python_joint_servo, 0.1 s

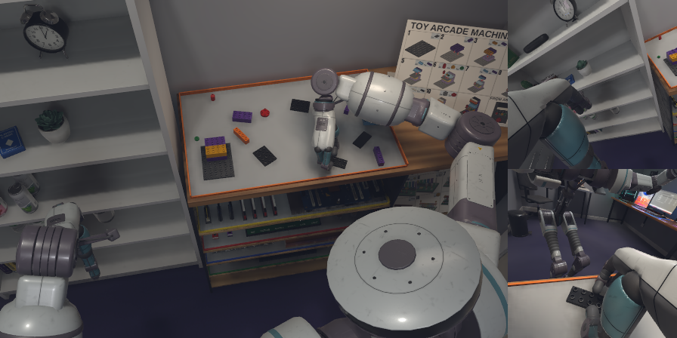R joints 115 52 -76 95 127 -106 -73, 623 -257 7, -28 -15 -95, -63 78 6, 12, tips 24 35 133, 26 81 136, 9 54 84. L joints 52 92 22 120 91 -90 31, 561 473 274, 0 0 -100, -100 0 0, 119, tips 21 14 152, 30 -130 154, 6 -130 154. Torso joints 268. Camera 28 340 1183, 49 -26 -83, -47 -88 0
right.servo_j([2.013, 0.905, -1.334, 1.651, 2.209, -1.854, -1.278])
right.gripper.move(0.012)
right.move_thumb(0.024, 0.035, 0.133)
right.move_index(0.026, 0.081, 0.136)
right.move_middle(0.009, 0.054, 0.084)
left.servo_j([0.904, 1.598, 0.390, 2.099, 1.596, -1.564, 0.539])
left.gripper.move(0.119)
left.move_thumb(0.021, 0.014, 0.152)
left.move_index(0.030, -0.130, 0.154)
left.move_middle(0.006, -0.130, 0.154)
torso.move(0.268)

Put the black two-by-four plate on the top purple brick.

right.gripper.move(0.000)
right.move_thumb(0.024, 0.040, 0.131)
right.move_index(0.027, 0.075, 0.133)
right.move_middle(0.009, 0.054, 0.080)
